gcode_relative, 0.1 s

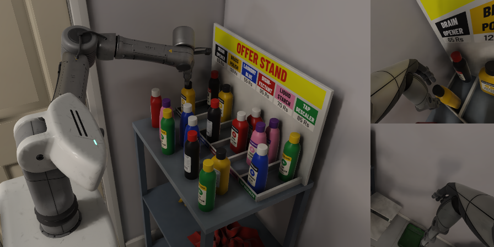R 488 -465 436, 0 0 -100, 100 0 0, 104, tips 9 -10 133, 25 112 135, 7 113 135, -11 113 131. L 627 647 180, 0 0 -100, -44 -90 0, 44, tips 14 -20 134, 25 -80 136, 7 -80 135, -11 -43 71. Base. Camera 68 -439 826, 37 73 -58, 89 -45 0

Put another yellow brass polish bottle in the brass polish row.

T2 G91 G1 X-0.1 Y0.1 Z-6.0 A0.0 B0.0 C0.0 S25.3
T2 M100 (thumb) 0.7 -3.3 -0.4
T2 M100 (index) 0.0 3.8 0.0
T2 M100 (middle) 0.0 3.3 0.0
